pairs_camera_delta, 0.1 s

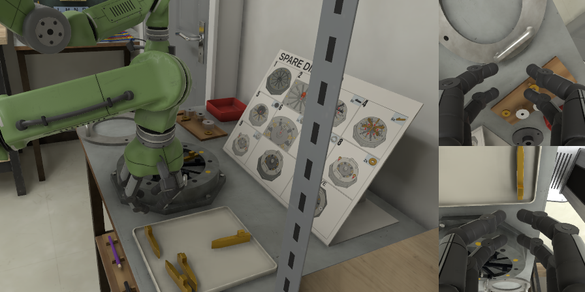R -126 95 700, -17 74 65, -91 15 -40, 12, tips 18 -14 147, 18 14 146, -18 14 147, -18 -14 146. L -176 -157 1106, -6 89 44, 23 -42 88, 34, tips 18 25 147, 18 -25 147, -18 -25 147, -18 25 147. Base. Camera 472, 6 -89 -44

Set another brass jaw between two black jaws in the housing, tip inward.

R: position x=-4 y=+17 z=-13 rotation rx=-0.5 ry=-1.2 rz=-0.7 grip=+1 thumb thumb_x=+0 thumb_y=+0 thumb_z=+0 index index_x=+0 index_y=+0 index_z=+0 middle middle_x=+0 middle_y=+0 middle_z=+0 ring ring_x=+0 ring_y=+0 ring_z=+0 | L: position x=+0 y=+0 z=+0 grip=-1 thumb thumb_x=+0 thumb_y=+0 thumb_z=+0 index index_x=+0 index_y=+0 index_z=+0 middle middle_x=+0 middle_y=-1 middle_z=+0 ring ring_x=+0 ring_y=+0 ring_z=+0 | base forward=+0 left=+0 turn_left=+0.0
